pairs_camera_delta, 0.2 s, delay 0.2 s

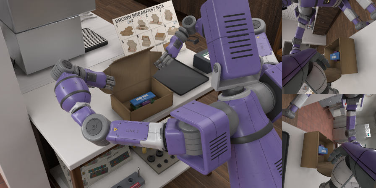R 95 -150 1476, -66 52 54, -18 59 -79, 64, tips 15 8 124, 21 86 125, 4 86 125, -13 86 122. L -168 -31 1328, 12 17 98, -99 -6 13, 64, tips 15 -7 124, 21 -87 125, 4 -86 125, -12 -87 121. Base. Camera 1783, -2 -80 -60

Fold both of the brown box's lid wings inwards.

R: position x=-22 y=+8 z=-14 rotation rx=-2.8 ry=+1.7 rz=+2.1 grip=+1 thumb thumb_x=+0 thumb_y=+0 thumb_z=+0 index index_x=+0 index_y=+0 index_z=+0 middle middle_x=+0 middle_y=+0 middle_z=+0 | L: position x=+24 y=-12 z=+12 rotation rx=-0.3 ry=-0.4 rz=-3.5 grip=-1 thumb thumb_x=+0 thumb_y=+0 thumb_z=+0 index index_x=+0 index_y=+0 index_z=+0 middle middle_x=+1 middle_y=+0 middle_z=+0 ring ring_x=+0 ring_y=+0 ring_z=+0
